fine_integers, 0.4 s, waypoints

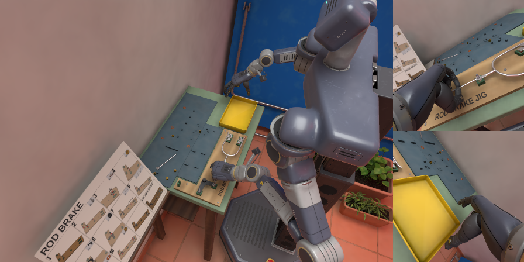R 359 -341 66, 0 0 -100, 91 42 0, 96, tips 15 -12 123, 24 106 124, 6 107 125, -10 40 66, -22 39 60. L 290 120 18, 21 -18 -96, -98 -1 -21, 0, tips 17 -39 105, 20 -54 108, 7 -45 62, -10 -43 56, -22 -42 51. Base. Camera 138 705 1005, 26 -59 -76, -92 -39 0
35870,-34143,6643,16898,26459,4,9600,1498,-1230,12291,2372,10595,12408,605,10658,12529,-983,3983,6558,-2168,3874,5985,29016,12007,1829,-21681,21972,-4263,0,1679,-3859,10533,1952,-5352,10766,655,-4522,6233,-998,-4311,5599,-2199,-4177,5069,0,0,0

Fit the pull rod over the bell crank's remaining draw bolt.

35858,-34155,6643,16900,26464,4,9600,1500,-1247,12331,2367,10621,12468,602,10674,12527,-983,3979,6503,-2149,3876,5996,29011,12003,1813,-21676,21976,-4261,400,1682,-3371,10638,1862,-6077,10772,656,-4422,6833,-997,-4251,5957,-2152,-4018,5376,-14,14,1
